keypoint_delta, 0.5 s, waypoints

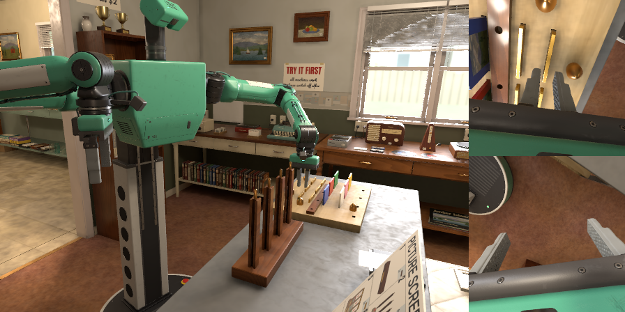R -288 207 672, 0 100 0, 20 0 -98, 110. L 286 444 1259, 0 100 0, -89 0 45, 18. Base. Camera 527, 0 25 97, 100 -1 0

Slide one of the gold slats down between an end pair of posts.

R500500500500500500500500500 L498534499
